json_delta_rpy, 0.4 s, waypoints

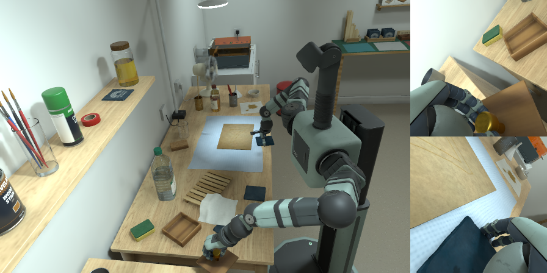R 95 -584 790, -5 0 -100, -15 -99 0, 81, tips 13 -14 101, 18 94 102, 5 95 103, -11 93 100. L 527 255 950, -1 0 -100, -92 40 1, 20, tips 13 -23 104, 18 -56 105, 3 -55 104, -10 -52 102. Base. Camera 570 905 1858, -7 -84 -54, -98 15 -10

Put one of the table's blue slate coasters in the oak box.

{"right": {"position": {"x": -14.2, "y": 3.4, "z": -3.4}, "rotation": {"roll": 0.6, "pitch": 0.3, "yaw": -6.2}, "thumb": {"thumb_x": -0.1, "thumb_y": 1.7, "thumb_z": 0.6}, "index": {"index_x": -0.9, "index_y": -2.9, "index_z": 1.0}, "middle": {"middle_x": -1.6, "middle_y": -3.5, "middle_z": 0.7}, "ring": {"ring_x": 0.0, "ring_y": 1.1, "ring_z": 0.0}}, "left": {"position": {"x": -0.2, "y": -0.3, "z": 0.5}, "grip": 0.07, "thumb": {"thumb_x": 2.1, "thumb_y": -18.0, "thumb_z": -5.1}, "index": {"index_x": -0.3, "index_y": 13.8, "index_z": -4.6}, "middle": {"middle_x": 0.6, "middle_y": 3.8, "middle_z": -1.3}, "ring": {"ring_x": 0.0, "ring_y": -0.2, "ring_z": 0.0}}}
